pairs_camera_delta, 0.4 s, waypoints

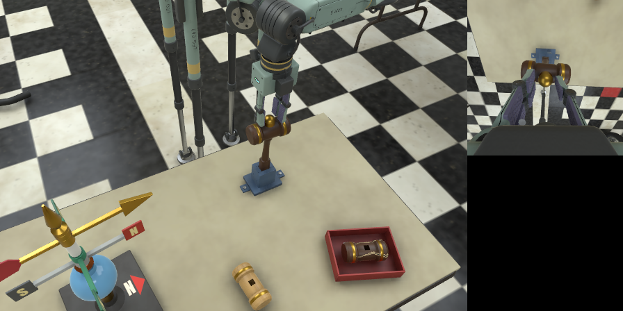R 85 -94 907, -1 63 78, -88 37 -30, 37. Base. Camera 1657, 1 -62 -78

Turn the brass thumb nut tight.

position x=-1 y=+0 z=+0 rotation rx=+0.4 ry=-30.4 rz=-38.0 | base forward=-1 left=+0 turn_left=+0.0
